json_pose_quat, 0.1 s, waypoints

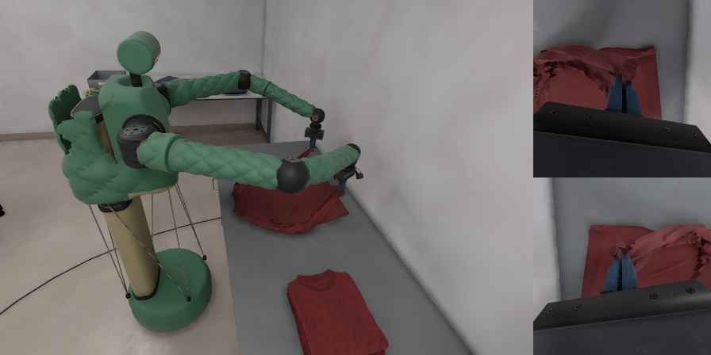R 954 -203 1001, 0 0 -100, -86 -50 0, 3. L 954 216 1004, 0 0 -100, 86 -50 0, 4. Base. Camera 317 -1151 1814, 21 79 -58, 98 -21 5
{"right": {"position": [0.954, -0.203, 1.001], "rotation": [0.002, -0.867, 0.498, 0.001], "gripper": 0.003}, "left": {"position": [0.954, 0.216, 1.004], "rotation": [0.000, 0.867, 0.498, 0.003], "gripper": 0.004}, "base": [0.000, 0.000, 0.000]}

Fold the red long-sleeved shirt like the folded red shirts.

{"right": {"position": [0.952, -0.213, 0.996], "rotation": [0.001, -0.869, 0.495, 0.001]}, "left": {"position": [0.956, 0.226, 0.994], "rotation": [0.002, 0.869, 0.495, 0.000], "gripper": 0.002}}
